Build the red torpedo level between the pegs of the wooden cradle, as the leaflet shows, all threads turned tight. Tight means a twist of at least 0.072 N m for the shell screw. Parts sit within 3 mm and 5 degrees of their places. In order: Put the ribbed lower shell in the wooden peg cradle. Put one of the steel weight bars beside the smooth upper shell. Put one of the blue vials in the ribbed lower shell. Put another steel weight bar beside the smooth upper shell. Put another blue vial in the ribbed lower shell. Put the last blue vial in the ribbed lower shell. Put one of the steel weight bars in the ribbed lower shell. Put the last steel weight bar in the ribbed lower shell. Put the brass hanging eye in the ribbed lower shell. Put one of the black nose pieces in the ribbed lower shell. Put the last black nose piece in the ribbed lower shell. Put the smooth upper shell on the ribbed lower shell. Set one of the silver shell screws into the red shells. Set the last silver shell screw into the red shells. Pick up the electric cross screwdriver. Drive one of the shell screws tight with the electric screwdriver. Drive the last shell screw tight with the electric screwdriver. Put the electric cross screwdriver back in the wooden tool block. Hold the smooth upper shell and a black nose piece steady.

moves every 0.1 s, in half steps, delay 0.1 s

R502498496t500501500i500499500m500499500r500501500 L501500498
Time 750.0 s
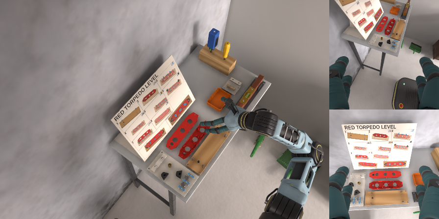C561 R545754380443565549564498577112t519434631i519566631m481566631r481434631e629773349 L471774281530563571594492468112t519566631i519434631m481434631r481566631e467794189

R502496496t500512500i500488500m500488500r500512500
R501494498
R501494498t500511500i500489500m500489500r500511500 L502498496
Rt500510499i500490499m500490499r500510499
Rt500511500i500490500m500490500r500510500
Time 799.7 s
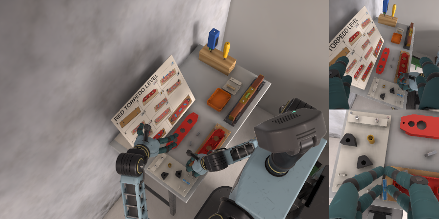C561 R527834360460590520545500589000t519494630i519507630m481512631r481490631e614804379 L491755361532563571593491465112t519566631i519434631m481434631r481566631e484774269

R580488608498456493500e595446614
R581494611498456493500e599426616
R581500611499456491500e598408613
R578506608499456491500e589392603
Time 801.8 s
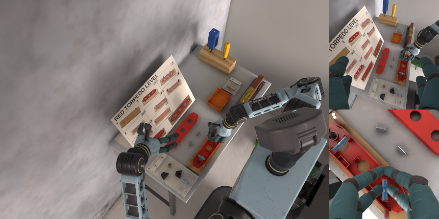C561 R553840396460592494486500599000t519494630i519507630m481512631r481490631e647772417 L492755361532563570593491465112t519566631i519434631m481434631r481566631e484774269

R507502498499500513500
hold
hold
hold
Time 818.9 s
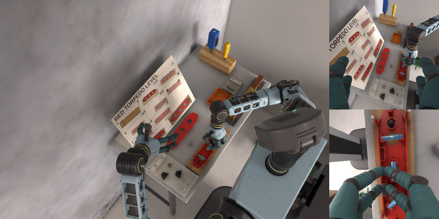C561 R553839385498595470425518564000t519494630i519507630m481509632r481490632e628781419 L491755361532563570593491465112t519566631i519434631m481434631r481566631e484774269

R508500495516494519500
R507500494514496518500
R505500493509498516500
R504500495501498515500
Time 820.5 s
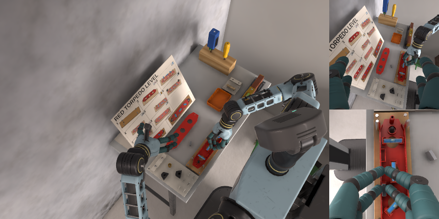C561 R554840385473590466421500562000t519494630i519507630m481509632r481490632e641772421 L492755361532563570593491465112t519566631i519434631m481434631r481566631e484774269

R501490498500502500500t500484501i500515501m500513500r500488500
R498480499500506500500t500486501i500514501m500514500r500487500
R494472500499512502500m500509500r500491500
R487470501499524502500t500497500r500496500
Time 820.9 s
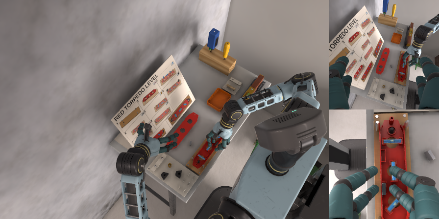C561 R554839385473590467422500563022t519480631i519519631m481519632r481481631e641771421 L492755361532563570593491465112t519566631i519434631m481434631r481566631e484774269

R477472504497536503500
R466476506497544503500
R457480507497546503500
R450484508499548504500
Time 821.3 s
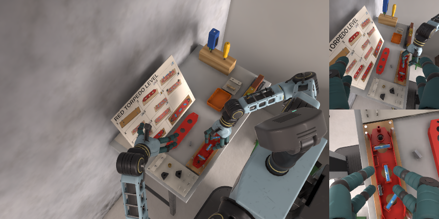C561 R550834386467590471434500575029t519477631i519523631m481523631r481477631e642771421 L492755361532563570593491465112t519566631i519434631m481434631r481566631e484774269

R443488508499548504500
R441492509499548504500
R438494510498548506500
R438498510500548506500
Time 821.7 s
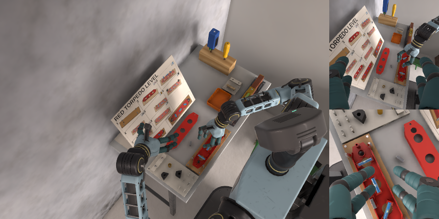C561 R541832388458589480457500590029t519477631i519523631m481523631r481477631e638778418 L492755361532563570593491465112t519566631i519434631m481434631r481566631e484774269

R439502508500548504500
R443506508500548504500e455550465
R448510508500548504500
R457512507500548504500
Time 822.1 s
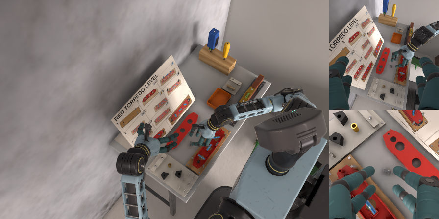C561 R530832390452587492484500599029t519477631i519523631m481523631r481477631e631787412 L492755361532563570593491465112t519566631i519434631m481434631r481566631e484774269

R466514506500546504500
R477518504500538504500
R486518503500530504500
R496514500501518503500
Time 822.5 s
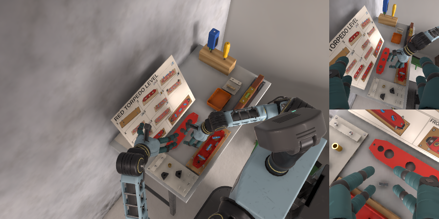C561 R523834392450586505510501599029t519477631i519523631m481523631r481477631e626793405 L491755361532563570593491465112t519566631i519434631m481434631r481566631e484774269

hold
hold
hold
hold
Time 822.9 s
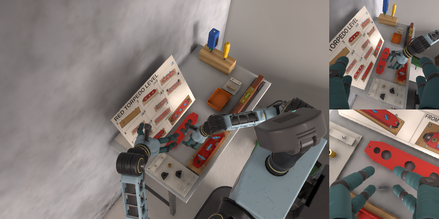C561 R523836392449586509518500598029t519477631i519523631m481523631r481477631e625795403 L491755361532563570593491465112t519566631i519434631m481434631r481566631e484774269

R501512498
R501524498502500501500
R501532496
R503530497
R503526499
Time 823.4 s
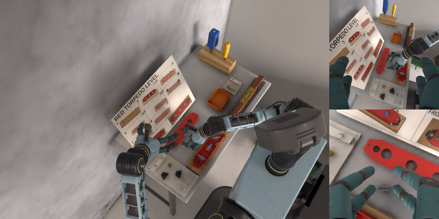C561 R522839392449586509518500598029t519477631i519523631m481523631r481477631e625796402 L491755361532563570593491465112t519566631i519434631m481434631r481566631e484774269

R503520499
hold
hold
hold
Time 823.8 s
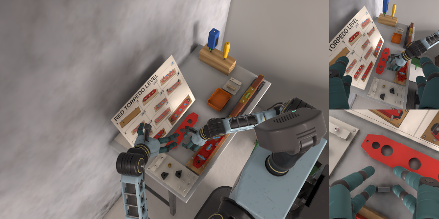C561 R523843392449586510518500598029t519477631i519523631m481523631r481477631e626796401 L491755361532563570593491465112t519566631i519434631m481434631r481566631e484774269

R500500500
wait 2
Rt500506500i500494500m500495500r500505500
hold
Rt500506500i500494500m500495500r500506500
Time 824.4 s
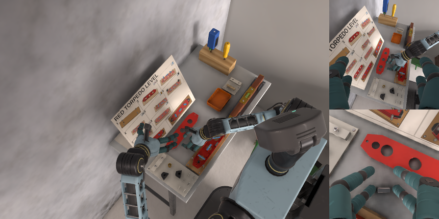C561 R522844392449586510518500598028t519478631i519522631m481522631r481478631e626796401 L491755361532563570593491465112t519566631i519434631m481434631r481566631e484774270

Rt500502499i500497499m500498499r500502499
Rt500505499i500493498m500493498r500507498
R503498499t500507497i500488496m500488496r500512496
R503488499t500508497i500487495m500486495r500514495
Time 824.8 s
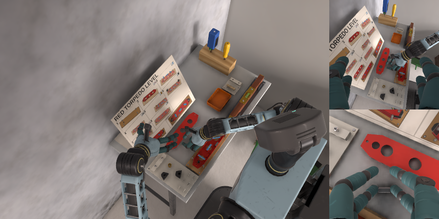C561 R522843392449586510518500598016t519484631i519516631m481518631r481482631e626796401 L491755361532563570593491465112t519566631i519434631m481434631r481566631e484774270

R504478500500502500500i500491496
R509462510500510500500t500495502i500507502m500498500r500501500
R520450525500520500500i500510504m500498501e511490511
R541448555500530500500r500502501e530480518
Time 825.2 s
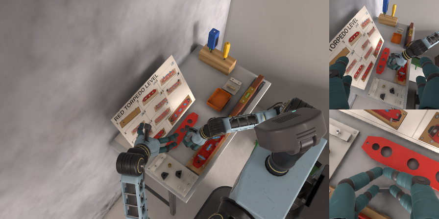C561 R523841392449586510519500598000t519490629i519506627m481517631r481483631e626796401 L491755361532563570593491465112t519566631i519434631m481434631r481566631e484774269

R561456580500536500500r500503500e549472523
R576476598500540500500m500496500r500504500e564464523
R580498604500542500500m500496499e566462517
R574522597501542498500r500505499e557468507
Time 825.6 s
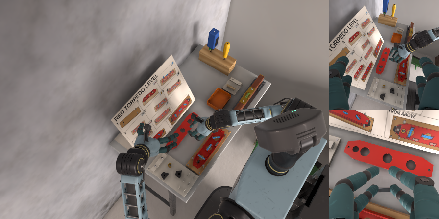C561 R531833404452586519537500593014t519485631i519515631m481518632r481482632e633792404 L491755361532563570593491465112t519566631i519434631m481434631r481566631e484774269

R562538582501540498500m500495498
R541544555503532499500r500505498
R524542531503520499500
R511534511502510501500m500494498r500506498
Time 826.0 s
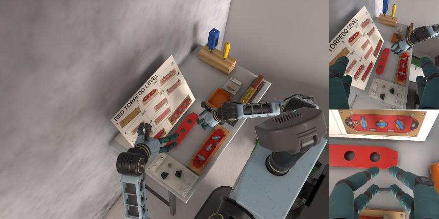C561 R542838418458586529557500582014t519485631i519515631m481517632r481483632e642787404 L492755361532563570593491465112t519566631i519434631m481434631r481566631e484774269

R506526502m500494497r500506498
R503516499
Rm500494497r500507497
hold
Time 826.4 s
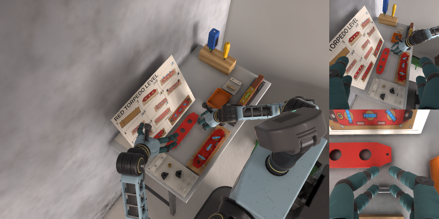C561 R543843420459586532561500579014t519485631i519515631m481517631r481483632e642789402 L491755361532563570593491465112t519566631i519434631m481434631r481566631e484774269

Rm500493498r500507497
hold
Rm500492498r500507498
Rt500493500i500507500m500500498r500500498
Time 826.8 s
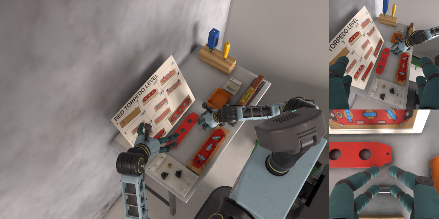C561 R543843420459586532561500579014t519485631i519515631m481517631r481483631e642789402 L491755361532563570593491465112t519566631i519434631m481434631r481566631e484774269

Rm500501498r500498498
Rm500502498r500498498
Rm500502499r500498499
Rm500503500r500497500
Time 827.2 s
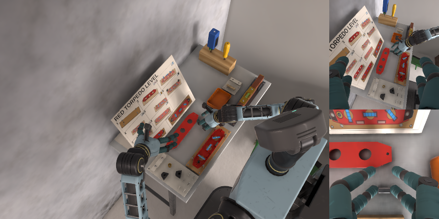C561 R543843420459586532561500579026t519478631i519521631m481519630r481481630e642789402 L492755361532563570593491465112t519566631i519434631m481434631r481566631e484774269

Ri500501500m500503501r500497501
Rm500503502r500497502
hold
Rm500501501
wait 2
R501494498
R501486498
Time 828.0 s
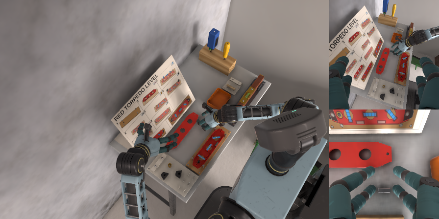C561 R543843420459586532561500580028t519478631i519522631m481523631r481477631e642789402 L492755361532563570593491465112t519566631i519434631m481434631r481566631e484774269

R501476498500496500500
R501468498498488499500
R501468498499476497500
R499470497499466497500
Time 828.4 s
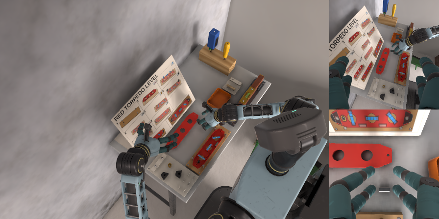C561 R543840420459586531559500581028t519478631i519522631m481523631r481477631e642788403 L491755361532563570593491465112t519566631i519434631m481434631r481566631e484774269

R499476497499460497500e510458547
R499478497499456497500
R500480496499454497500
R500480496497454497500
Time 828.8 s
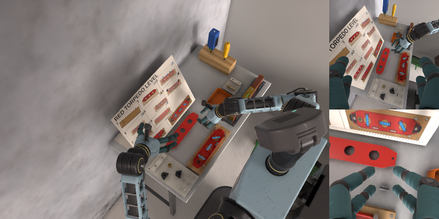C561 R543836419455587521541499591029t519478631i519522631m481523631r481477631e644781410 L492755361532563570593491465112t519566631i519434631m481434631r481566631e484774269

R500484496497454497500
R500486496499454497500
R500488496499454497500
R501490496499454497500
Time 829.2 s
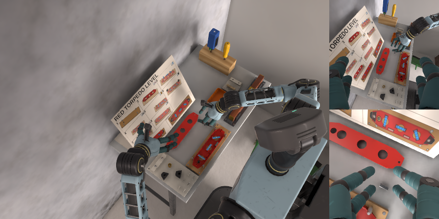C561 R542833418453588507515500599029t519478631i519523631m481523631r481477631e644775417 L492755361532563570593491465112t519566631i519434631m481434631r481566631e484774269

R501492496499454497500
R502494494500454496500
R500496494501454496500
R500496494501454496500
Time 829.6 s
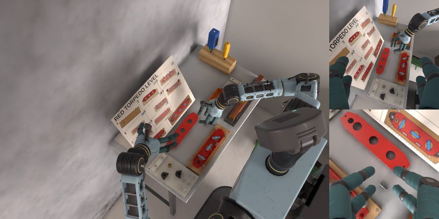C561 R542832418454589495488500599029t519478631i519523631m481523631r481477631e643770421 L492755361532563570593491465112t519566631i519434631m481434631r481566631e484774269

R500500494501454498500
R502502494501454496500
R502504494501456496500
R502506494501456496500
